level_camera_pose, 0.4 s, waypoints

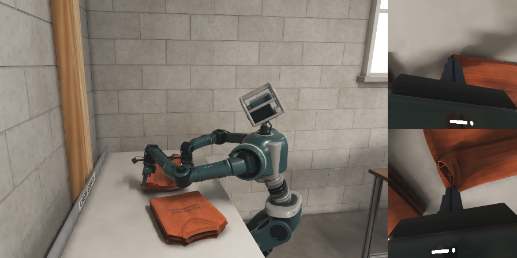R -54 666 1483, -10 100 3, -9 -4 99, 3. L -283 667 1460, -26 96 3, -9 -6 99, 3. Base. Camera 1527, 0 23 97, 100 0 0
R487667621490600503491496599003 L429667615474596503491494599003 B500500500

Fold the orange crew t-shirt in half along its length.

R487666621491600503491496599000 L429666616473596503491494599000
